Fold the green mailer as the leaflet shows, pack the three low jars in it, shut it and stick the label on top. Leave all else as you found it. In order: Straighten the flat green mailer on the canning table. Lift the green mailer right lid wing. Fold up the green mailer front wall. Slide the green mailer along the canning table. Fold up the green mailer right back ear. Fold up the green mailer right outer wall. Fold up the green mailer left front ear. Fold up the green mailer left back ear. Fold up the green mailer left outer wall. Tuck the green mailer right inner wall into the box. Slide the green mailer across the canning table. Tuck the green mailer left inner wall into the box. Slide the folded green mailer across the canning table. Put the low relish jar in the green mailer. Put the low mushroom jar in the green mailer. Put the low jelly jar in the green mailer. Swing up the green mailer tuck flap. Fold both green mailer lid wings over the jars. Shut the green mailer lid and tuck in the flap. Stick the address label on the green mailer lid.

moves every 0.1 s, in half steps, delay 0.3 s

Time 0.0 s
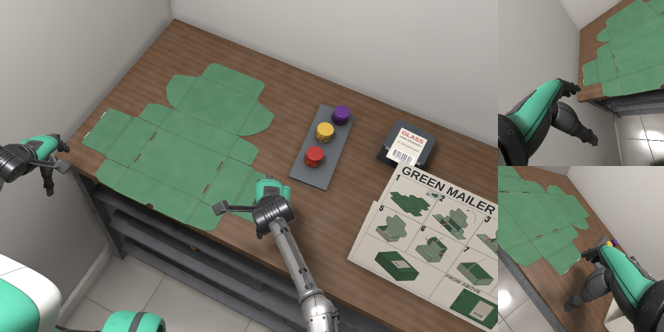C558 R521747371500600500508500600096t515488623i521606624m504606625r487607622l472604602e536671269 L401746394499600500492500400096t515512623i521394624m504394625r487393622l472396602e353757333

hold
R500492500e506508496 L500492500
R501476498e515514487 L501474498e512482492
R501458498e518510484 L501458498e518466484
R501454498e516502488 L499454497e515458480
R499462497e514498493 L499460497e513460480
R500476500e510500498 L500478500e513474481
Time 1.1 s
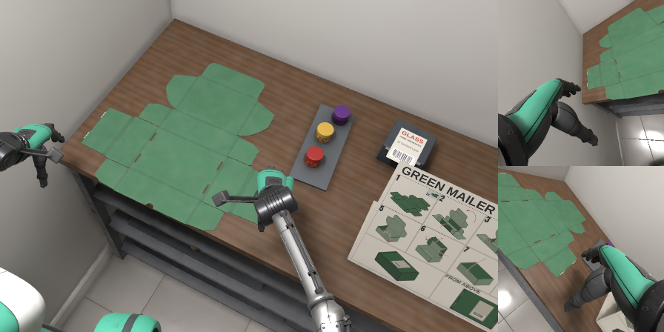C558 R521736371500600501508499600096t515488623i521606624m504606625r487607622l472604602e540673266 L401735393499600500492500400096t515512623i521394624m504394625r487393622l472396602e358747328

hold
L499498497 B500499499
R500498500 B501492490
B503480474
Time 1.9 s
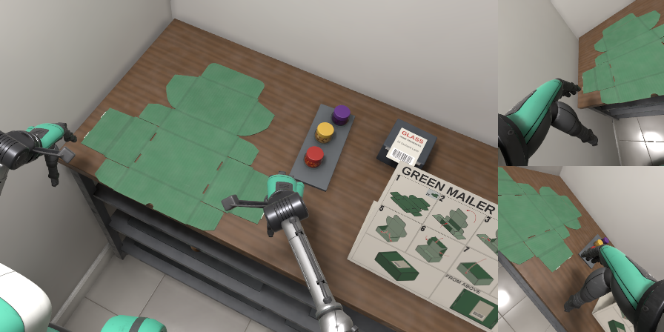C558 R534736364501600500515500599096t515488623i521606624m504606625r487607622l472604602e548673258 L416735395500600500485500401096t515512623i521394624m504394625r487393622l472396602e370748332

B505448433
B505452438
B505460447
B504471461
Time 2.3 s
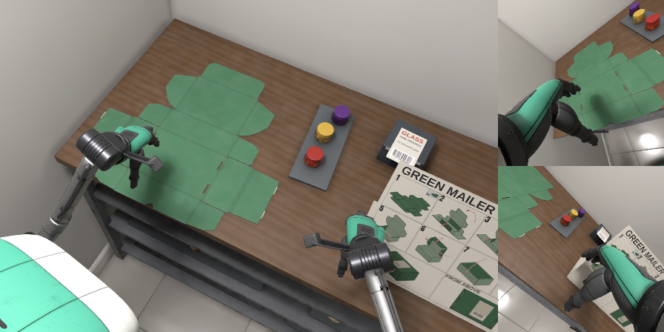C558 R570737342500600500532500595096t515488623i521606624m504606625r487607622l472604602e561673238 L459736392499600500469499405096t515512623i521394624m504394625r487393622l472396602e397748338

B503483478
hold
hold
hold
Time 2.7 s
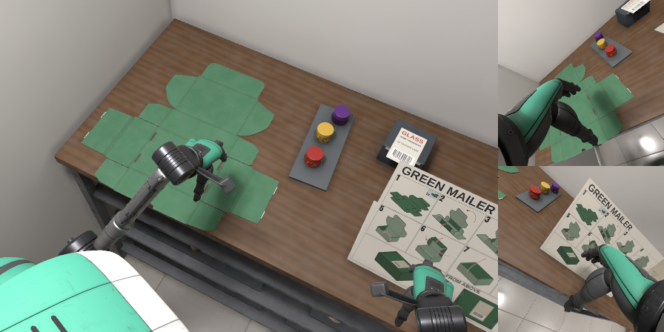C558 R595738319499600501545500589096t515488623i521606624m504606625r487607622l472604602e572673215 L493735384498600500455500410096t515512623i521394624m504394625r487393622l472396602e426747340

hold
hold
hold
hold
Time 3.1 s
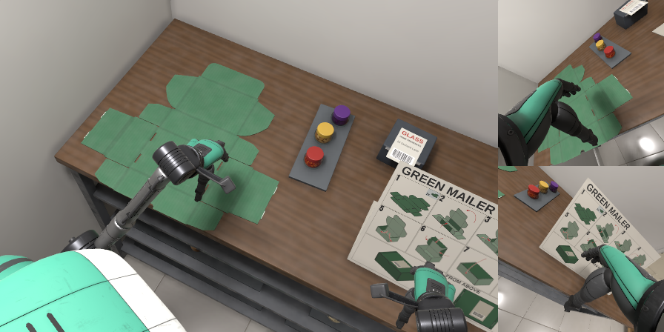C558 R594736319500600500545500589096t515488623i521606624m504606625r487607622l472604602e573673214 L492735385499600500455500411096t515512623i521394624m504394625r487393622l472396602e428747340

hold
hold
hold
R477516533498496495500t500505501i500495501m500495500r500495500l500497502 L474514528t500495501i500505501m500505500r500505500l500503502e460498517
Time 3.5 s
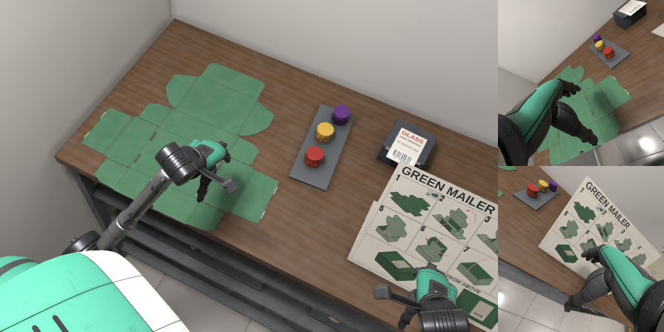C558 R595737319500600500545500589096t515488623i521606624m504606625r487607622l472604602e573673214 L493735384499600500455500411096t515512623i521394624m504394625r487393622l472396602e428748340

R450534568497492488500t500510501i500490501m500490500r500490500l500493504 L446530559t500490501i500510501m500510500r500510500l500507504e432500520
R439544584502490486500t500508502i500495501m500496500r500493500l500495503 L427538577497498501500t500492502i500505501m500504500r500507500l500505503e431504509
R439546584508490486500t500502500m500499500r500499500l500499500 L426538579t500498500m500501500r500501500l500501500
R437550579513488486500t500501500i500498500m500497500r500498500l500498501 L425538576498500499500t500499500i500501500m500501500r500502500l500502501
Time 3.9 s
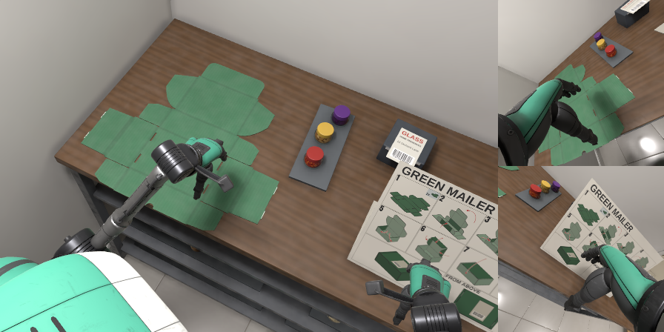C558 R592739323503600499543499590096t515491624i521602625m504603625r488603622l472603603e575677215 L489737388499600500455500411096t515509624i521398625m504397625r488396622l472397603e425747342

R434552576515488487500t500511501i500493501e489600561 L426540574498500499500t500488501i500507501m500505500
R430552574516490489500t500500499i500500499m500499500r500499500 L426538574t499500500i500500499m500501500r500501500
R429552576517492490500t500502500i500500499m500499500r500499500 L427538577499498502500t500498500i500501500m500501500r500501500
R429550578516496489500t500496499 L427538577t500505499i500499499m500501500
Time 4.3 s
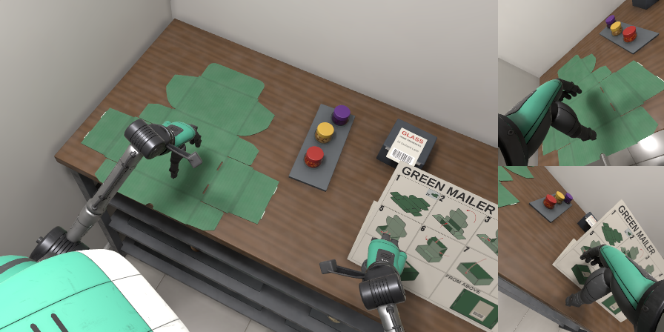C558 R579749341513599506536490593085t515497625i521597626m504598625r488598622l472597606e579710229 L473746405499600498455498411086t515503625i521403626m504401625r488402622l472403606e412748342

R429546578511502490500t500498500 L427538577
R426540579506506492500 L427538577498500499500
R426536579502508495500 L427538577
R426530583498508499500e445540600 L427538577500498500500
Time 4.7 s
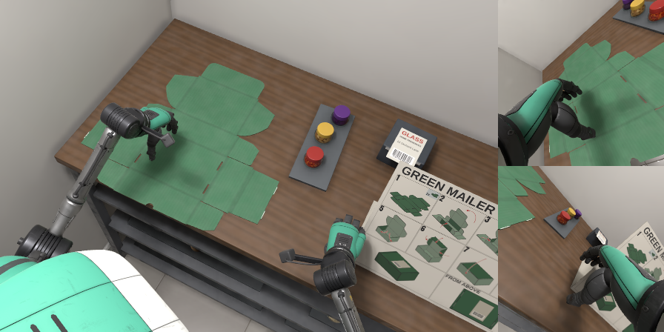C558 R562761360520596518531476592082t515499624i521595625m504596625r488596622l472597606e570733247 L455756423498600497456496410082t515501625i521405625m504404625r488403622l472403606e402746344

R427526586495510502500e440524607 L427538577
R429522587489512506500e434512611 L429538576499500502500
R430520589487510510500e428498613 L429538576
R434518591485508515500 L429540576500498500500
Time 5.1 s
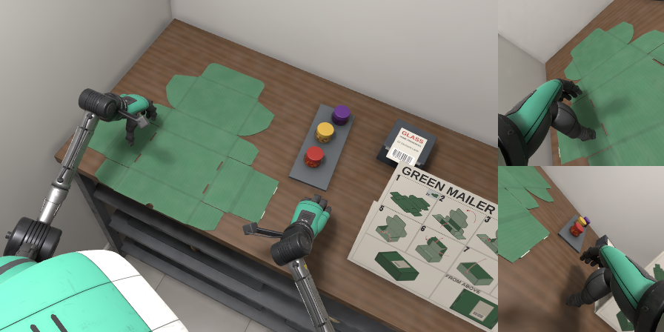C558 R546768378523596515537477590083t515498625i521595625m504596625r488596622l472597606e557743269 L439764439498600495456494410083t515502624i521405625m504404625r488403622l472403606e398742348

R435516592484506521500 L429536576500498500500
R439514593483502528500 L453524552
R444516591484498530500e428434593 L483508519
R462510562490498524500e454444565 L499500502
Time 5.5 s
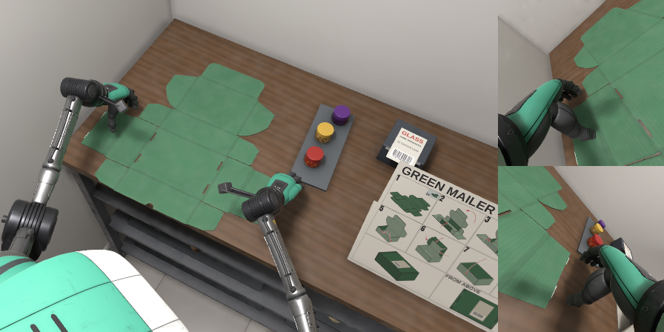C558 R533771394515599504544490589083t515498625i521595625m504596625r488596622l472597606e545741287 L425772453498600493457493410083t515502624i521405625m504404625r488403622l472403606e398735354

R485502524e482474525
hold
hold
hold
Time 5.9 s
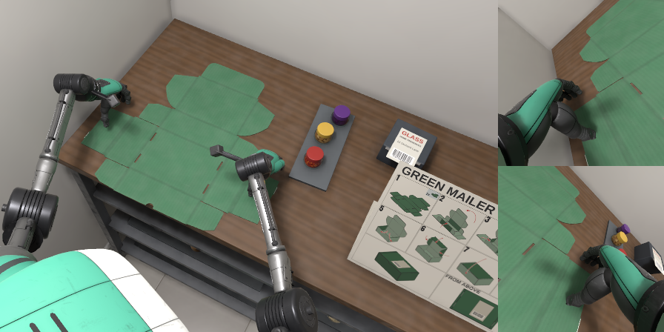C558 R521774409498600493543508590083t515498625i521595625m504596625r488596622l472597606e530729306 L421774458497600493457493410083t515502624i521405625m504404625r488403622l472403606e400730358

hold
R503512499e507498499 L501512498
R503524497e512498497 L503524497
R504528495e508502497 L503528497
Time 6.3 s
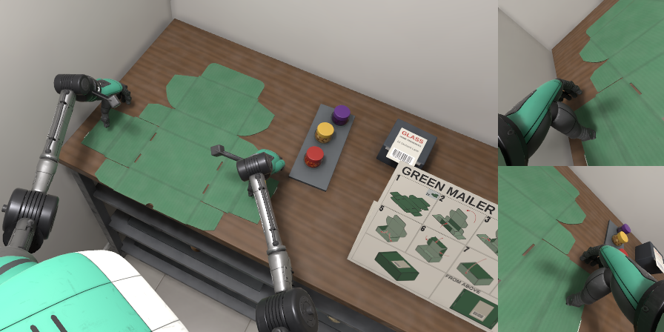C558 R522774409497600494543507590083t515498625i521595625m504596625r488596622l472597606e530729306 L421774458497600494457493410083t515502624i521405625m504404625r488403622l472403606e400730358

R500526496 L501524498
R501526494 L501516498
Ri500501501
R502524496m500500502
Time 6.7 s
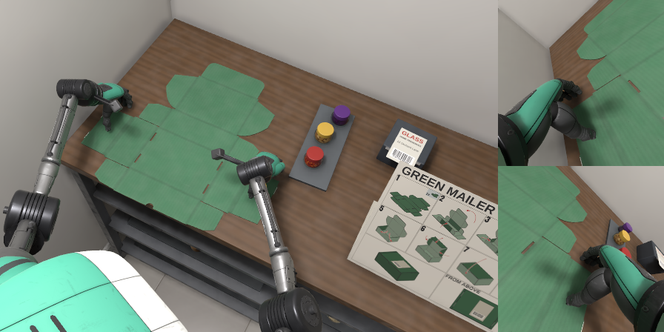C558 R522777409498600496543505590083t515498625i521595625m504596624r488596622l472597606e532729305 L421779457497600494457493410083t515502624i521405625m504404625r488403622l472403606e400731357

hold
hold
Rm501501502
L501504507
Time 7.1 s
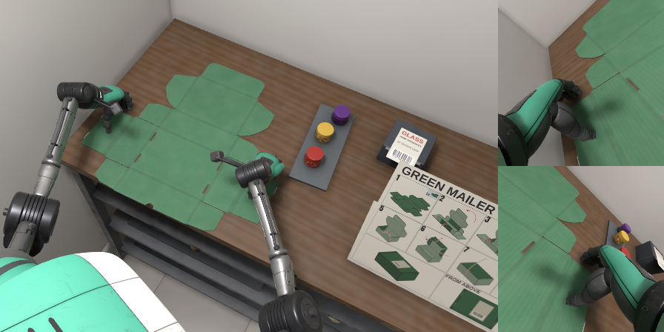C558 R522777409499600498543503590083t515498625i521595626m503596624r488596622l472597606e532730305 L421780457497600494457493410083t515502624i521405625m504404625r488403622l472403606e400732357

Ri501502499 L503504508
Rm501501502
hold
hold
Ri500499500m501502502
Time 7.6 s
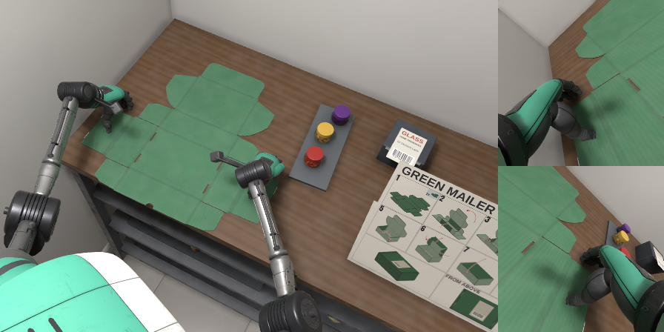C558 R522777409499600498543503590083t515498625i521596625m504595625r488596622l472597606e532730305 L421780457497600494457493410083t515502624i521405625m504404625r488403622l472403606e401731357

R502520496m501502503 L500504504
R502514496m501503503 L500506504
R502512496 L501506503
R502512496 L502506501
R502512496 L502508501
R501510498m500503500
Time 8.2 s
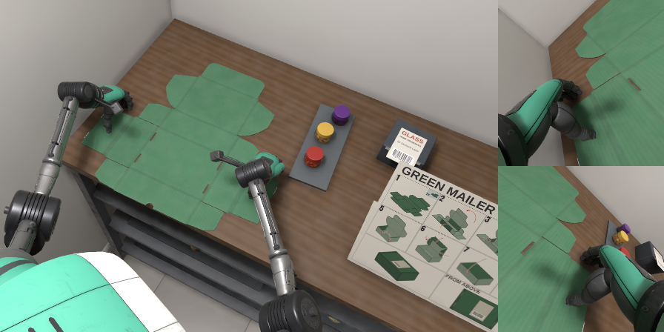C558 R522777409499600497543503590083t515498625i521596625m504595626r488596622l472597606e532730305 L421780458497600494457493410083t515502624i521405625m504404625r488403622l472403606e401731357

R501508498 Lm500499500
L500508500
R498506495 L498508495
R496506489 L494508489m500498501
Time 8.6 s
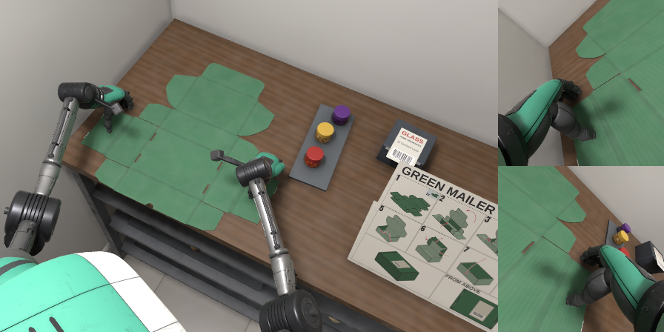C558 R522776409499600496543504590083t515498625i521596625m505596626r488596622l472597606e532730305 L421780458497600495457494410083t515502624i521405625m504405625r488403622l472403606e401731357

R493506486 L491506485
R492506483m500497500 L492506483
R489506475 L488508477m500503501
R484504467m500494500 L483506469m500504501
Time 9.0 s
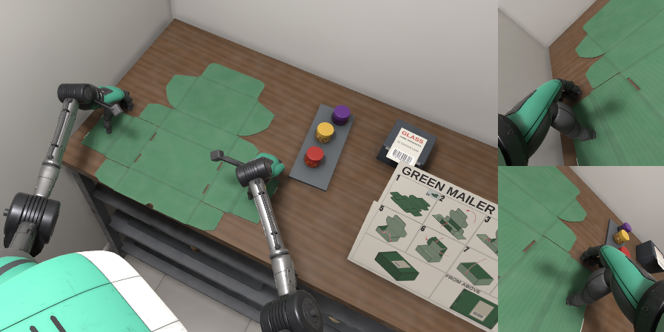C558 R522776408498600495543505590085t515498625i521596625m505600626r488596622l472597606e533730304 L421781457497600495457494410084t515502624i521405625m504402625r488403622l472403606e400733356

R477504457m499494500 L478506460m500506501
R474504449497502503500m499494500 L475506452497502501500
R470502443i499499501 L471506446m500506501
R469502441497502501500m500496500 L472504444i500500501m500505500
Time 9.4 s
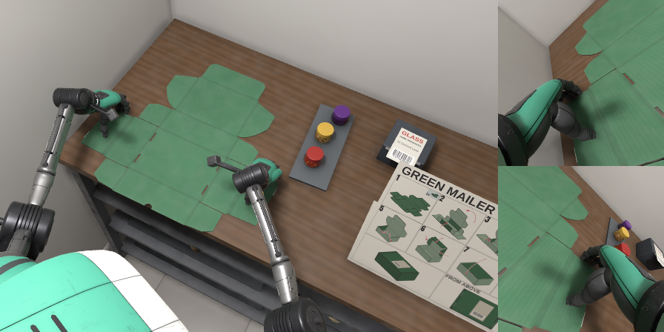C558 R519776403498600495543505590085t515498625i521596625m504599625r488596622l472597606e535734301 L419780453497600495456495410085t515502624i521404625m504400625r488403622l472403606e396737352

R471502441 L471504446495502502500m500505500
R472502444 L472504448
R475502452m500499500 L476504455
R479502462497502501500 L481504463
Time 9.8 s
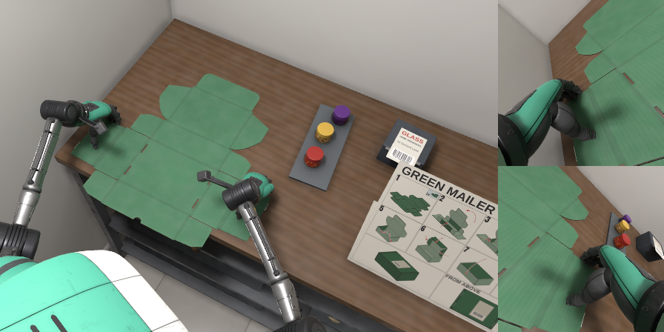C558 R513777391497600495545506589083t515498625i521596626m504595625r488596622l472597606e539741292 L413780441497600496456495411084t515502624i521404625m504404626r488403622l472403606e386744340

R490502483 L492504483
R501502503i501499499m500501500 L501504503
R505502509 L505504509
hold
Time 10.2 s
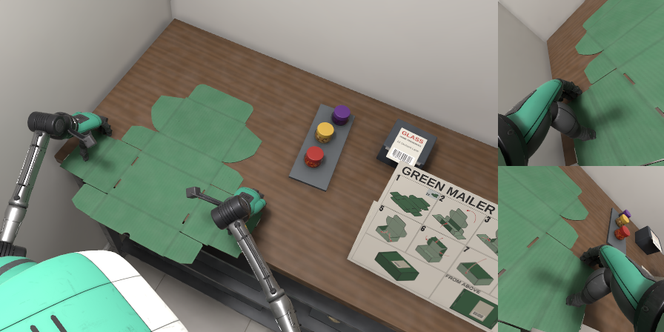C558 R508777382497600495545506589082t515498625i520596626m504594625r488596622l472597606e540744287 L409780433497600495455494411083t515502624i521404626m504405625r488403622l472403606e381746335

Ri500501500m501503501 Lm500497500
Lm500495500
R499500502t500502500i500495501m500498501r500498500l501498501 L500502500t500502500i500499499m500493500r500498500l500498499
R501488503501502503500t500507500i500489500m500491500r500492500l501493503 L504488495500502500500t500507499i500493499m501487500r500493500l500494497
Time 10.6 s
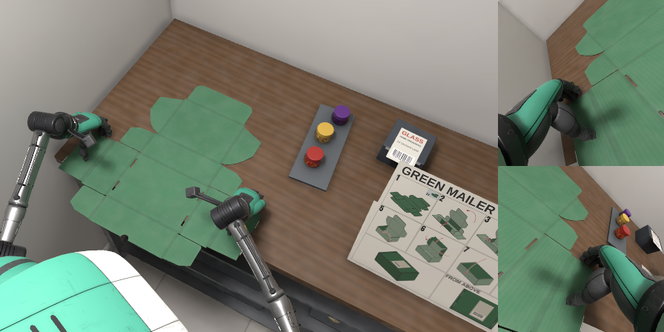C558 R509777382497600494545507589081t515498625i521595625m504593625r488596622l472597606e539744288 L409780434497600494455493411081t515502624i521404626m504409625r488403622l472403606e382746336

R504474506504504506500t500511500i500488500m500489500r500488500l501489503 L511472485501502498500t500509499i500491499m501482500l500493496
R509470510514510513500t500510500i500496500m500495500r500490500l500493502 L528468462503504497500t500507499m500490500r500494500l500494497
R513476515521516522500t500504500i500497500m500497500r500495500l500496500 L545474437506506496500i500497499m499497500r500496500
R518486519526518531500t500503500r500498500 L560486417508506497500m499502500r500497500
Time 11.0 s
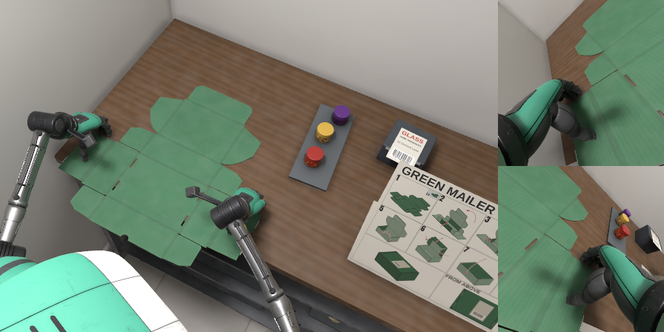C558 R509776383496600494546507589075t515500625i521590626m504591626r488593622l472594607e539744288 L410780433497600494455493411088t515505624i521402625m504402625r488401622l472402606e382746336

R523490523528518536500t500502500i500497500 L568492410509508495500m500502500
R524494526527518543500t500500499i500499500 L572498405507510494500
R525492528526516546500t500502500i500499500m500499500 L572498405507510494500
R528490530520514548500t500501500i500501500e503510477 L572498405508508492500
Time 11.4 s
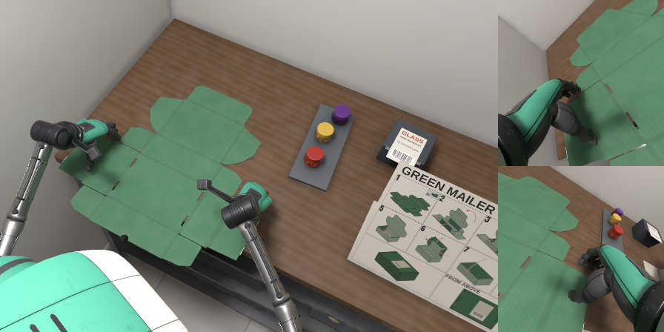C558 R511771387478597512555503584059t515509625i521583625m504583626r488584622l473585609e541747282 L421774419499600500451500413096t515512623i521394624m504393625r487393622l472396603e380752323

R529488533516512548500t500501500 L573498403508508492500
R529488534510510551500 L573500403507508494500
R527488538505510553500 L569498408507508494500e515512432
R527486543501510553500e508482526 L544498441504506495500
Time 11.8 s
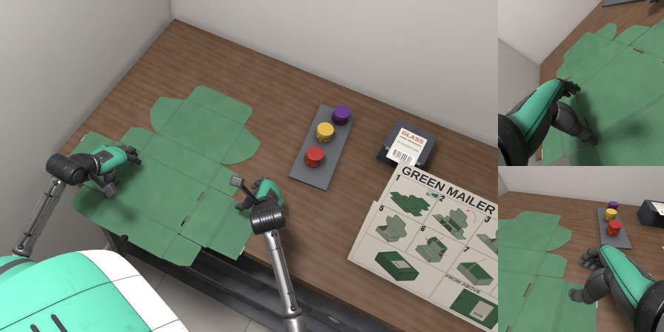C558 R515769393452583528561508579056t515511624i521582625m504583626r488583622l473586609e541750278 L435773402504600506446507416096t515512623i521394624m504393625r487393622l472396603e380756311

R525486542496512553500e513472534 L516500479
R524488544491514551500e512468538 L503502499
R520486544487516549500e513462541
R516488542484520546500e509464539
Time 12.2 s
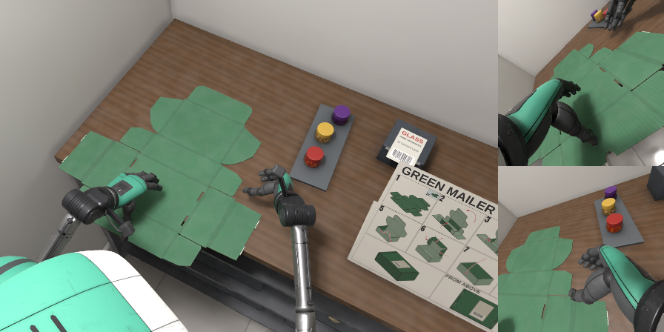C558 R519765402427558535559529575057t515511624i521583625m504583626r488583622l473586609e541748281 L448772384508599511442514420096t515512623i521394624m504393625r487393622l472396603e382758298

R515488540482524545500e496470538
R510490537481528542500
R506492536483532538500
R505496533486536537500
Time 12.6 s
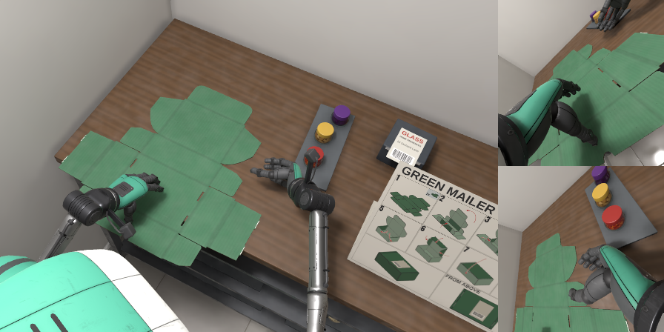C558 R523761412414532541551556565057t515511624i521583625m504583626r488583622l473586609e543740290 L449773384508599511442514420096t515512623i521394624m504393625r487393622l472396603e382758298

R502502529486538536500
R500512529490540533500
R499520526493540530500
R500516515496528520500
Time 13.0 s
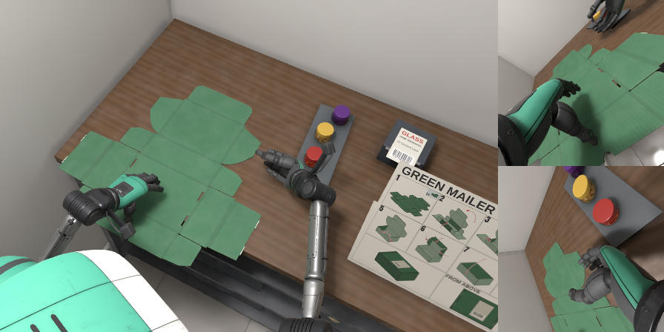C558 R525758421420510560542580543057t515511624i521583625m504583626r488583622l473586609e538737296 L449773384508599511442513420096t515512623i521394624m504393625r487393622l472396603e382758298

hold
hold
R500500500500500500500
hold
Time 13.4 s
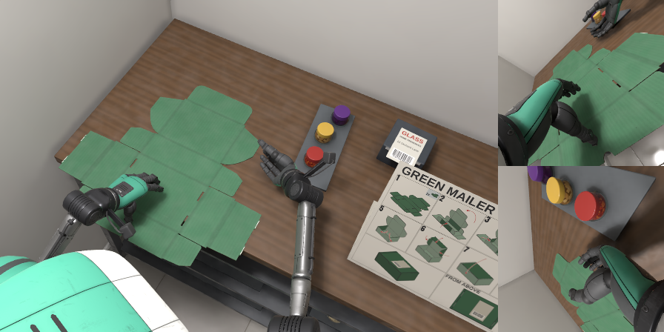C558 R526761426435500576535589529057t515511624i521583625m504583626r488583622l473586609e534739297 L449773384508599511442513420096t515512623i521394624m504393625r487393622l472396603e382758298

hold
hold
L499498497
L498498495
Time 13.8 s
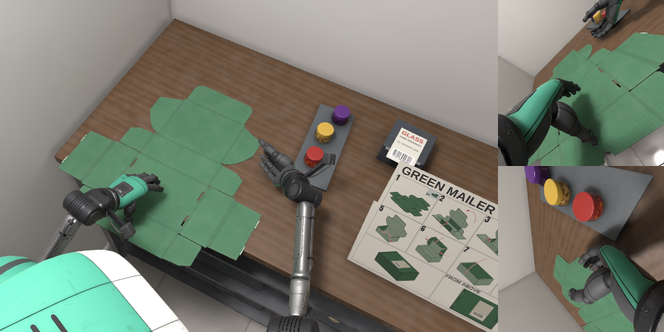C558 R526761426436500576535589529057t515511624i521583625m504583626r488583622l473586609e534739297 L449773384508599511442513420096t515512623i521394624m504393625r487393622l472396603e382758298

hold
hold
L498514499
L497528501502500501500
L498530499503500499500
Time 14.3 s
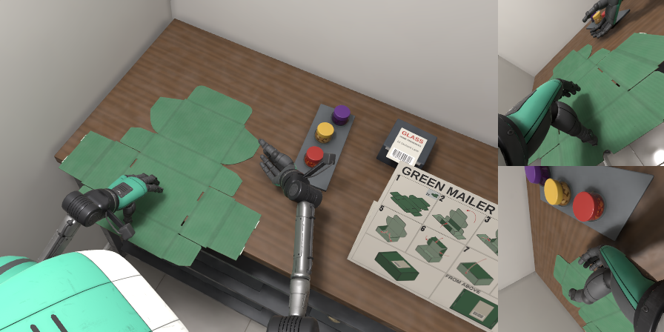C558 R526761426435500576535589529057t515511624i521583625m504583626r488583622l473586609e534739297 L448773383508599511442514420096t515512623i521394624m504393625r487393622l472396603e382758297

L497522497506500496500
L495514496512500492500
L495510496516500489500
L495508496516500488500
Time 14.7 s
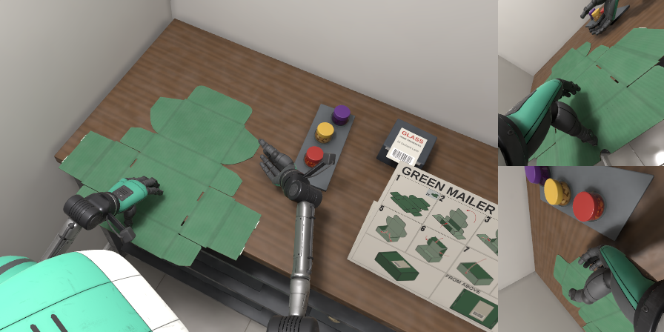C558 R526761426435500576535589529057t515511624i521583625m504583626r488583622l473586609e534739297 L448777383509599512442514420096t515512623i521394624m504393625r487393622l472396602e382758295

L495508496519498487500
L495510496519500487500t500501500
L495510496519500487500
L495510496519500487500
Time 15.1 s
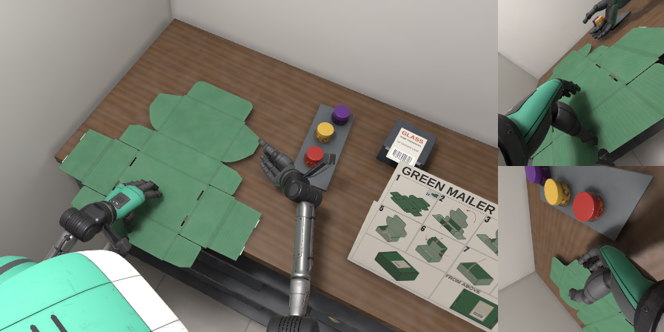C558 R526761426435500576535589529057t515511624i521583625m504583626r488583622l473586609e534739297 L447779383517596523444528422096t515512623i521394624m504393625r487393622l472396602e380755284

L495508496517500486500
L497504497510500491500
hold
hold
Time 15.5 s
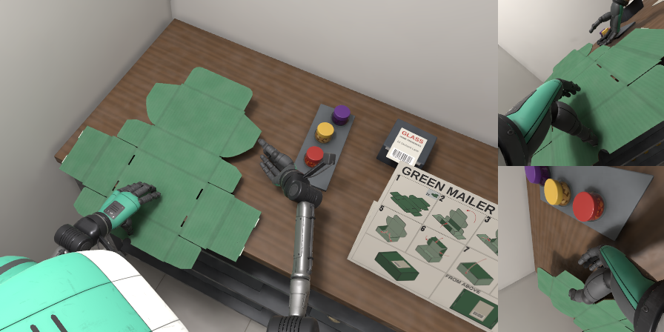C558 R526761426435500576535589529057t515511624i521583625m504583626r488583622l473586609e534739297 L447781382525591535447542427096t515512623i521394624m504393625r487393622l472396602e377753278

R484494502505496498500
R467490505511490496500
R455492513509492495500
R452496520
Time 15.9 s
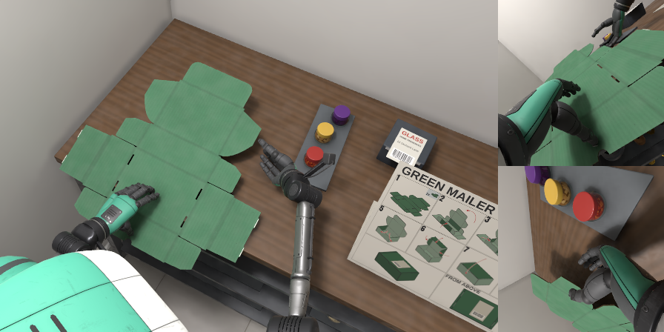C558 R525761426435500576535589530057t515511624i521583625m504583626r488583622l473586609e534739297 L447781382528588539448548429096t515512623i521394624m504393625r487393622l472396602e376751276

R450498524503498499500e484482521
R452496525e492478523
R464494517505496498500e495484515
R474492508511492496500e499492506
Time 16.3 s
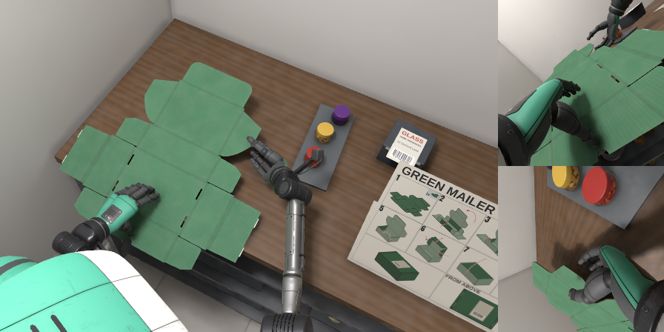C558 R517760428432498573536586536057t515511624i521583625m504583626r488583622l473586609e531739299 L447781382528588538448547429096t515512623i521394624m504393625r487393622l472396602e376751276

R486488498516486494500e507498499 L500500500
R492486492517484492500e510504493 L500500500
R497490492511490494500e505504493 L500490500t500499500
Re501502498 L500480500
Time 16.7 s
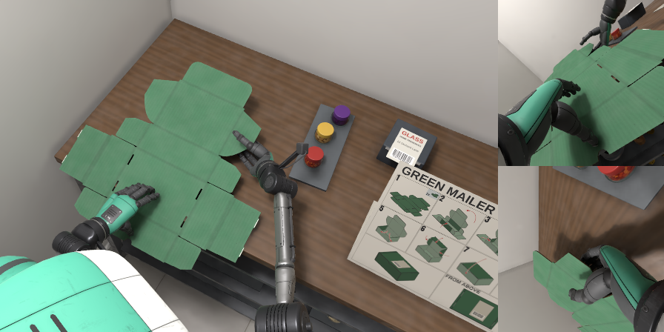C558 R508758432428495569535583543057t515511624i521583625m504583626r488583622l473586609e530735302 L447781382528588538448547429096t515513623i521394624m504393625r487393622l472396602e376751276

L500474500
L500474500
Ri500499500 L500474504497500501500
R500500500 L498478510493502506500t500501500
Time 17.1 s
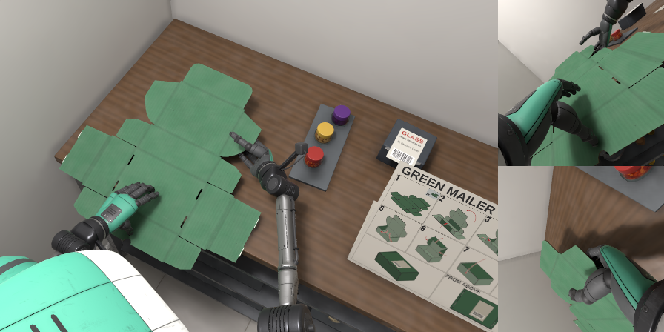C558 R507756431424493564535579551057t515511624i521583625m504582626r488583622l473586609e531736301 L447779382528588538448547429096t515512623i521394624m504393625r487393622l472396602e376751276

L496480518486504511500
L495484526480504515500
L493484530478504516500
L493486530478504516500
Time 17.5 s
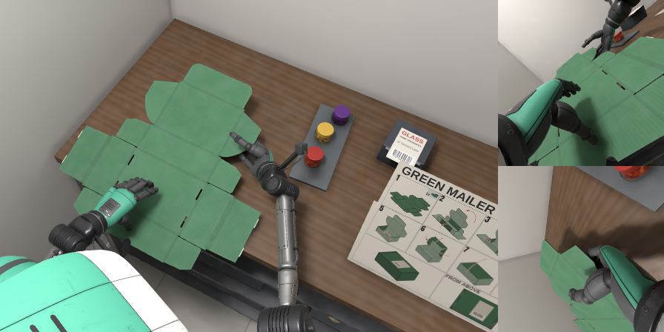C558 R507756430424493564535579550057t515511624i521583625m504583626r488583622l473586609e531736301 L447774383527589536447545428096t515512623i521394624m504393625r487393622l472396602e376752279

L496490518486504511500
hold
hold
Ri499499500 L498498499500500500500
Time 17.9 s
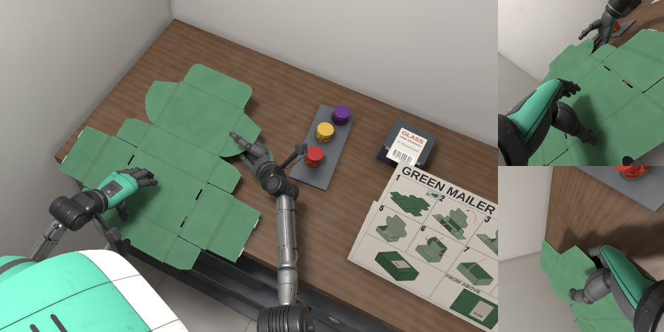C558 R507757431424493564535579550057t515511624i521583625m504582626r488583622l473586609e531736301 L445771389516597520440525424096t515513623i521394624m504393625r487393622l472396602e374754298

hold
L500500500t505497501i500498499
Ri500499500 Lt534475502i501489495m500492499r500497499l500499499
Lt556445489i503474485m500480496r499488496l497496497
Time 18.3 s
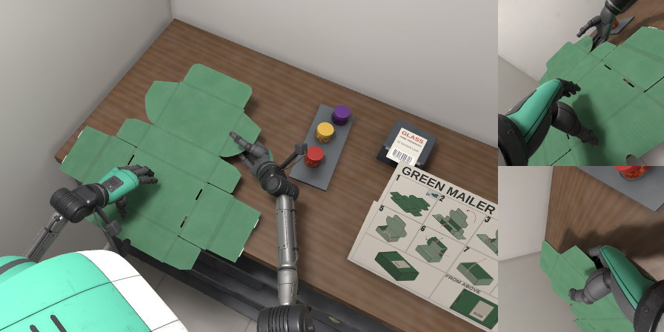C558 R507756430424493564535579550057t515511624i521583625m504582626r488583622l473586609e531736301 L444771389515597519440524424096t515513623i521394624m504393625r487393622l472396602e374754298

Ri501499500 Lt552419468i505468477m500462484r497475488l493488491
Lt514413454i504478483m500464480r496473484l491485488
Lt487436462m500481487r497481486l491484484
Lt480466480i501496496m500491491r498490492l494490489
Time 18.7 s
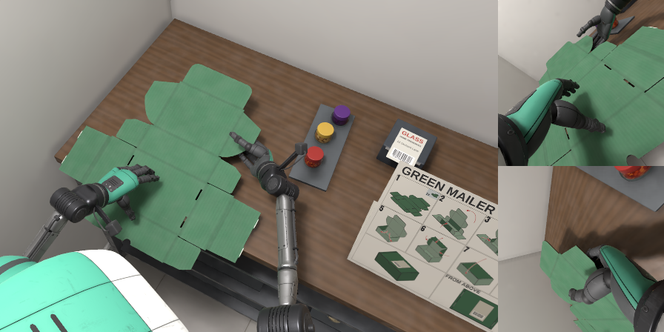C558 R507756431424493564535579550056t515511624i520583625m504582626r488583622l473586609e531736301 L444771389515597518440524424092t550490624i522382618m504384624r487389620l472397603e374754298

Lt490491496m500497497
Lt494503506i501507506m500521514r500508507l498498497
Lt491511513i502514513m501580518r503551520l502521512
Lt483516515i503522516m501607479r506593496l511564509
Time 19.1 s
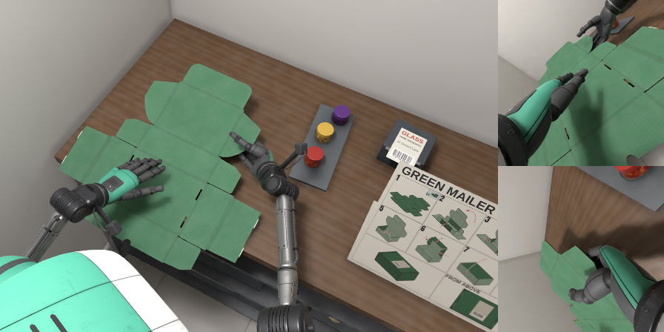C558 R507757431424493564535579550056t515511624i521582625m504582626r488583622l473586609e531736301 L444771389515597519440524424031t564401577i526359601m504351606r483361604l462381590e374754298

Lt477517511i502523514m501580442r506588449l516580477
Lt481511505i501515508r504549441l511555452
Ri500501500 Lt489505502i500509504l508518458
Lt498503501m500499493
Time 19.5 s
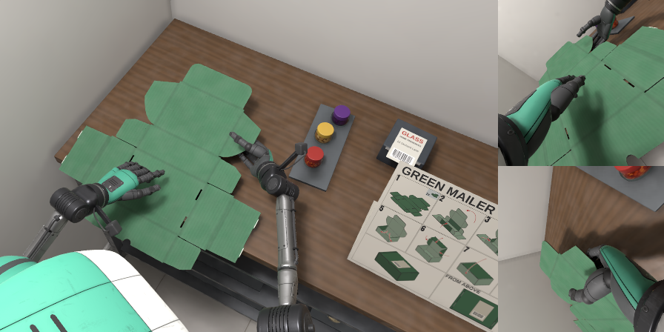C558 R507756431424493564535579550056t515511624i521582625m504582626r488583622l473586609e531736301 L444771389515597518440524424000t551410589i528372612m505429620r487415622l466408604e374754298

Lm500500497r500499494l501499495
Ri500499500 L500508500t500502500
Ri500499500 L500526500
L500538500
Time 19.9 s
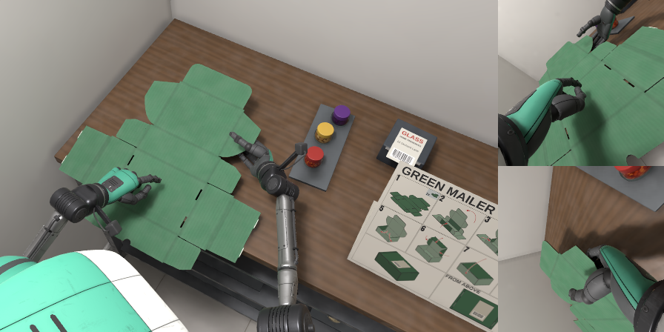C558 R507756431424493564535579550057t515511624i521583625m504582626r488583622l473586609e531736301 L444771389515597519440524424000t533420595i529389621m505460565r491464563l478463556e374754298

L498538499
L498532499
L500528500
L500526500
